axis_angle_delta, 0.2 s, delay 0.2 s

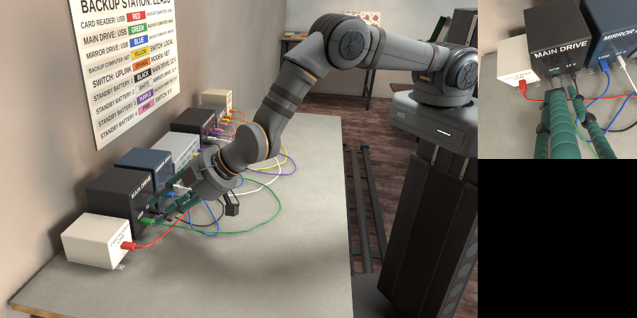R 796 -73 77, 60 -44 -67, -25 -89 37, 41. Base. Camera 900 618 552, -35 -82 -45, -92 39 1

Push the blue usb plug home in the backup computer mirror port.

position: -6.4 0.0 3.6; rotation: -0.91 0.38 0.16 0.4; gripper: 5.0
base: 0.0 0.0 0.0
